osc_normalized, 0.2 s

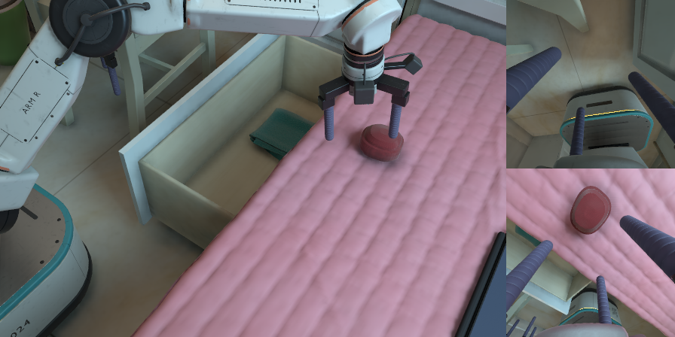R 606 -668 548, 13 -11 -98, -1 -99 11, 116. L 513 -16 384, 0 0 -100, 0 -100 0, 116. Camera -45 -853 1179, 53 35 -77, 57 -82 2

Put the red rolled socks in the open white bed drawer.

[0.129, -0.156, 0.006, -0.024, -0.046, 0.000, -1.00, 0.000, 0.000, 0.000, 0.000, 0.000, 0.000, -1.00]
